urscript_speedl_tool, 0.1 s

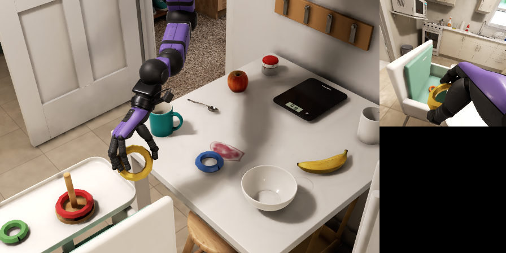R -162 840 932, 19 89 -41, -83 -7 -55, 72, tips 16 -4 123, 21 77 123, 4 90 123, -13 100 119, -29 91 104. Base. Camera 1001, -2 62 79, 100 3 0

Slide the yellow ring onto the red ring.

speedl(in_tool([-0.072, 0.197, -0.016, -0.34, 0.03, 0.59]), a=5)
rq_move(58)
set_thumb([0.000, 0.000, 0.000])
set_index([0.000, 0.000, 0.000])
set_middle([0.000, 0.000, 0.000])
set_ring([0.000, 0.000, 0.000])
set_little([0.000, 0.000, 0.000])
set_base([0.000, 0.000, 0.00])
